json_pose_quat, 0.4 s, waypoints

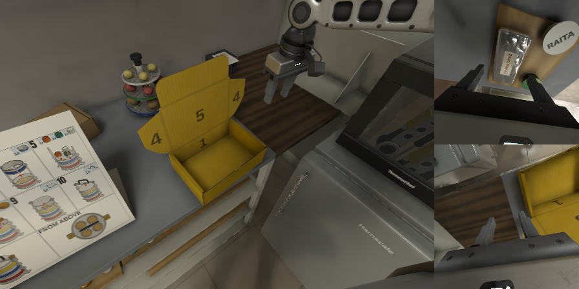R 530 -254 193, 7 5 -100, -36 93 2, 50. L 260 750 80, -10 22 -97, -91 -41 0, 92. Base. Head -10 50. Camera 116 -13 518, 63 -11 -77, -17 -98 0
{"right": {"position": [0.530, -0.254, 0.193], "rotation": [0.041, -0.183, 0.982, 0.016], "gripper": 0.050}, "left": {"position": [0.260, 0.750, 0.080], "rotation": [0.064, -0.833, 0.539, 0.104], "gripper": 0.092}, "base": [0.000, 0.000, 0.000], "head": [-0.176, 0.874]}

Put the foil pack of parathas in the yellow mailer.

{"right": {"position": [0.531, -0.254, 0.193]}, "left": {"position": [0.258, 0.752, 0.058], "rotation": [0.064, -0.833, 0.539, 0.103], "gripper": 0.089}}
